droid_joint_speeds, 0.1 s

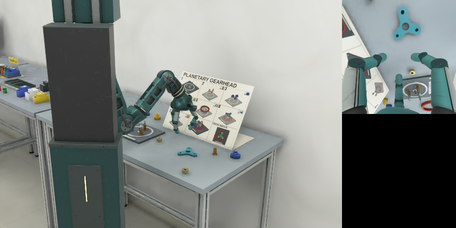R joints 55 11 124 -17 -97 -158, 274 -324 94, 3 0 -100, -11 99 0, 64, tips 0 -41 152, 35 20 152, -35 20 152. Torso joints 710. Base. Camera -1356 -342 745, 94 4 -34, 4 -100 1

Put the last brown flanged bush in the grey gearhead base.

[0.48, 0.25, -0.54, 0.06, 0.36, -0.05, 0.57, 0.000, 0.000, 0.000, 0.000, 0.000, 0.000, 0.000, 0.000, 0.000, 0.000, 0.000, 0.000, 0.00]
